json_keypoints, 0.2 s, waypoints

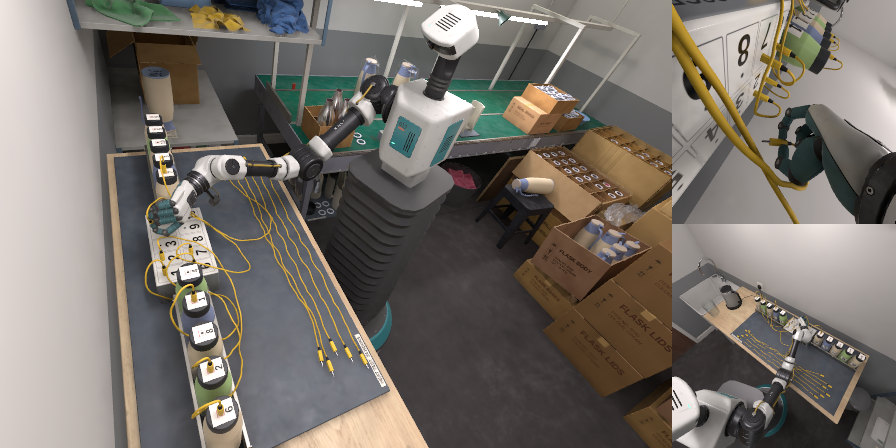R 780 -252 184, 91 -32 -25, 33 94 0, 0, tips 18 38 106, 26 56 107, 7 45 63, -11 43 55, -22 42 50. Base. Camera 989 424 870, -62 -39 -68, -68 70 21
{"arm": {"points": [670.0, -214.0, 214.0, 776.4, -261.5, 184.0, 783.0, -242.6, 184.0], "thumb": [17.5, 37.6, 106.1], "index": [25.8, 56.2, 107.2], "middle": [6.7, 44.9, 62.9], "ring": [-10.6, 42.8, 55.3], "little": [-22.1, 42.1, 50.4]}, "base": [0.0, 0.0, 0.000]}

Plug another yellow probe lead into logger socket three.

{"arm": {"points": [670.7, -216.1, 197.2, 777.1, -263.7, 167.0, 783.7, -244.8, 167.0], "thumb": [18.5, 44.6, 102.1], "index": [19.8, 50.2, 104.2], "middle": [6.8, 44.9, 61.9], "ring": [-10.7, 43.0, 55.2], "little": [-21.8, 42.1, 50.3]}, "base": [0.0, 0.1, 0.000]}
